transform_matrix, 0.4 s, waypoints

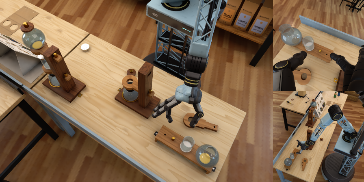R 604 394 191, 58 24 -78, 42 -91 4, 77, tips 0 -51 176, 30 125 157, 0 49 178, -30 125 157. Camera 1036 487 1116, -40 -33 -86, -61 80 -2
matrix: 0.696 0.417 0.584 0.604 0.347 -0.908 0.236 0.394 0.629 0.039 -0.776 0.191; gripper: 0.077; thumb: 0.000 -0.051 0.176; index: 0.030 0.125 0.157; middle: 0.000 0.049 0.178; ring: -0.030 0.125 0.157

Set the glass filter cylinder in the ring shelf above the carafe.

matrix: 0.418 0.756 0.503 0.629 0.521 -0.654 0.548 0.432 0.744 0.033 -0.668 0.183; thumb: 0.000 -0.052 0.176
